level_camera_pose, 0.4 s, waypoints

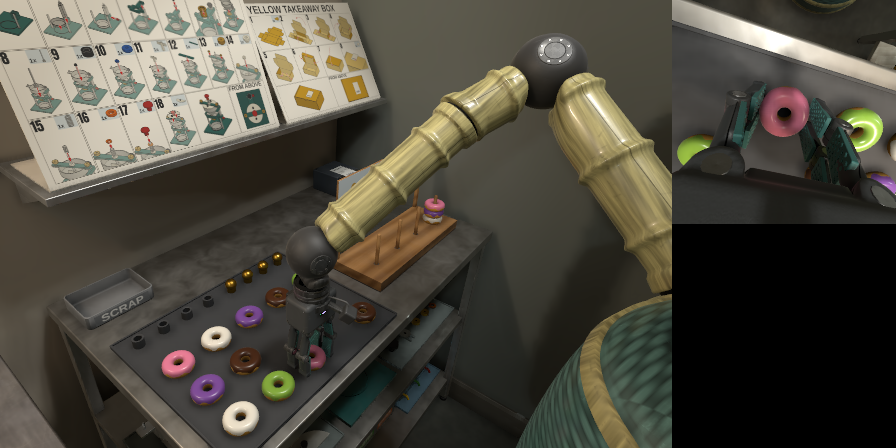R -25 620 589, 0 100 -1, -64 0 -77, 52. Base. Camera 647, 2 49 87, 100 -4 0
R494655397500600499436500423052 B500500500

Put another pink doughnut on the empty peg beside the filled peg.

R494650398500600499436500423048
